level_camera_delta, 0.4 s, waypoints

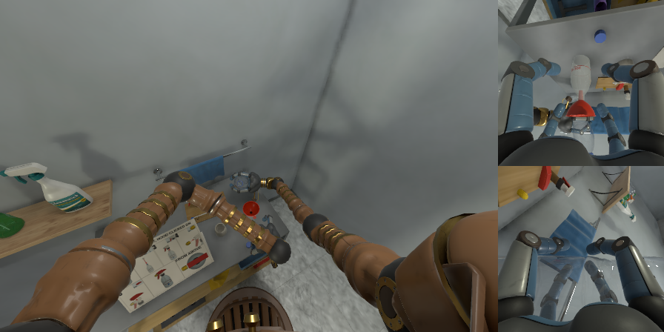R -106 827 631, -100 0 6, 1 -100 8, 46, tips 0 -42 175, 28 -1 173, 0 24 173, -38 0 174. L 51 861 332, -20 81 55, -47 42 -78, 109, tips 0 64 178, 64 0 178, 0 -64 178, -64 0 179. Base. Camera 1037, 0 74 68, 100 0 0

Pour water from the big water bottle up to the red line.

R516488501539493498485t500502499i497503499m504497499r501499500 L500500500500500500501t500500500i500500500r500500500 B500500500
